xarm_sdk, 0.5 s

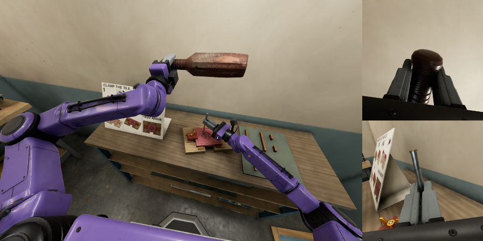R 603 -65 148, 60 80 2, 80 -60 0, 7. L 579 106 466, 99 -13 10, -8 15 99, 34. Base. Camera 130 10 649, 67 10 -73, 14 -99 0
right.set_servo_cartesian([603.2, -64.8, 147.7, -8.9, -88.9, -117.8])
right.set_gripper_position(66)
left.set_servo_cartesian([579.0, 106.3, 466.0, 84.4, 7.8, 81.9])
left.set_gripper_position(310)
base.move(0.0, 0.0, 0.0)

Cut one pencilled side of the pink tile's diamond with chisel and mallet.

right.set_servo_cartesian([602.7, -64.2, 146.9, -1.9, -89.2, -124.8])
right.set_gripper_position(3)
left.set_servo_cartesian([593.0, 227.3, 455.9, 87.4, 4.2, 70.4])
left.set_gripper_position(0)
